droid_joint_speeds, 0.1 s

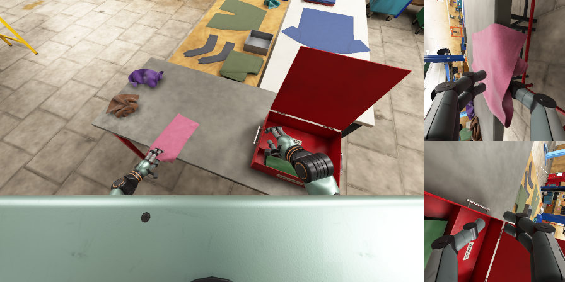R joints -31 21 138 15 -54 5, 419 -239 1072, 75 16 -64, 63 14 77, 30, tips 0 -24 145, 12 23 147, -12 23 146. L joints -21 19 77 125 -31 -119, 426 276 866, 82 -43 -38, -33 18 -93, 27, tips 0 23 146, 12 -21 147, -12 -21 147. Torso joints 896. Base. Head 0 63. Camera 114 0 1638, 45 0 -89, 0 -100 0

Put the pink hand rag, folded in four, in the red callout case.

[0.00, 0.00, 0.00, 0.00, 0.00, 0.00, 0.76, 0.000, 0.000, 0.000, 0.000, 0.000, 0.000, 0.000, 0.000, 0.000, -0.01, 0.01, -0.02, 0.04, -0.01, -0.03, 0.85, 0.000, 0.000, 0.000, 0.000, 0.000, 0.000, 0.000, 0.000, 0.000, 0.000, 0.000, 0.000, 0.00, 0.00, 0.00]
